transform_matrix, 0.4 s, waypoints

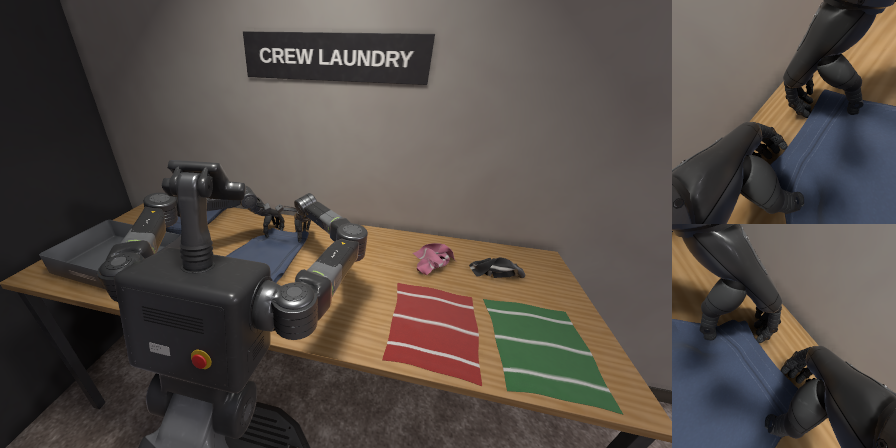R 683 -5 16, -5 6 -100, 92 40 -2, 63, tips 15 7 124, 21 85 125, 4 86 125, -13 84 122, -27 83 111. L 682 110 16, -4 -5 -100, -91 42 2, 66, tips 15 -5 125, 21 -85 125, 4 -87 125, -13 -85 122, -27 -86 109. Base. Camera -394 -418 733, 84 19 -50, 23 -97 2
right matrix: -0.394 0.918 -0.050 0.683 0.916 0.396 0.055 -0.005 0.070 -0.024 -0.997 0.016; gripper: 0.063; thumb: 0.015 0.007 0.124; index: 0.021 0.085 0.125; middle: 0.004 0.086 0.125; ring: -0.013 0.084 0.122; little: -0.027 0.083 0.111
left matrix: -0.420 -0.906 -0.045 0.682 -0.905 0.422 -0.051 0.110 0.065 0.019 -0.998 0.016; gripper: 0.066; thumb: 0.015 -0.005 0.125; index: 0.021 -0.085 0.125; middle: 0.004 -0.087 0.125; ring: -0.013 -0.085 0.122; little: -0.027 -0.086 0.109
base: 0.000 0.000 0.000

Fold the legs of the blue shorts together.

right matrix: -0.392 0.918 -0.052 0.680 0.917 0.395 0.056 -0.008 0.072 -0.026 -0.997 0.011; gripper: 0.033; thumb: 0.015 0.025 0.123; index: 0.021 0.073 0.125; middle: 0.004 0.075 0.125; ring: -0.013 0.072 0.122; little: -0.028 0.075 0.109
left matrix: -0.421 -0.906 -0.050 0.678 -0.905 0.423 -0.050 0.112 0.067 0.024 -0.997 0.011; gripper: 0.022; thumb: 0.016 -0.034 0.121; index: 0.021 -0.069 0.124; middle: 0.004 -0.073 0.124; ring: -0.013 -0.073 0.122; little: -0.027 -0.075 0.109
